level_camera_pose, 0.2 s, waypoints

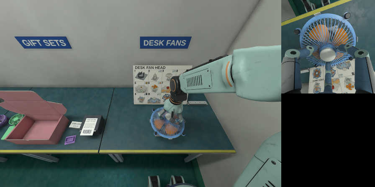R 164 531 303, 0 100 0, -69 0 72, 64, tips 0 -40 146, 34 20 146, -35 20 146. Base. Camera 708, 0 74 67, 100 0 0
R541633326500600500431500572064t500500500i500500500m500500500 B500500500

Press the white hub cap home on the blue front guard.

R541630326500600500431500572064m500501500
